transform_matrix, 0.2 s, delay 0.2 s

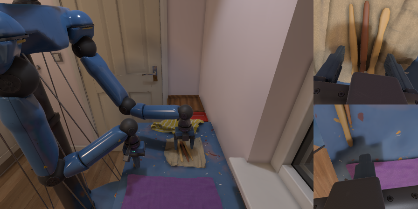R 340 -65 870, 6 0 -100, 100 8 6, 0. L 573 74 854, -1 1 -100, -100 -7 1, 76. Base. Camera 494 -612 1504, -7 87 -48, 100 6 -5
right matrix: -0.077 0.995 0.059 0.340 0.997 0.076 0.004 -0.065 -0.001 0.059 -0.998 0.870; gripper: 0.000
left matrix: 0.074 -0.997 -0.006 0.573 -0.997 -0.074 0.006 0.074 -0.007 0.005 -1.000 0.854; gripper: 0.076
base: 0.000 0.000 0.000

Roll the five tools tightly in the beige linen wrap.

right matrix: -0.069 0.997 0.039 0.315 0.998 0.069 0.003 -0.063 0.000 0.039 -0.999 0.858; gripper: 0.003
left matrix: 0.074 -0.997 -0.005 0.573 -0.997 -0.074 0.005 0.075 -0.005 0.004 -1.000 0.854
